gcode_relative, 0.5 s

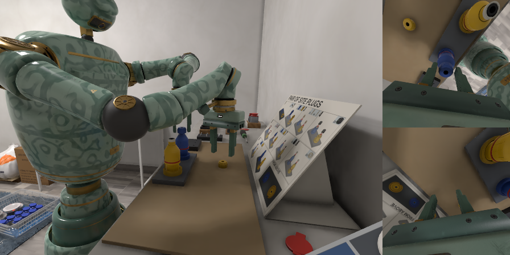R 561 -66 110, 0 0 -100, -91 42 0, 47. L 404 61 140, 0 0 -100, -94 -34 0, 43. Camera 572 -614 303, -19 96 -22, 98 19 -1

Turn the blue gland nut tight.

T2 G91 G1 X-0.4 Y0.1 Z0.0 A0.0 B0.3 C51.2 S2.6
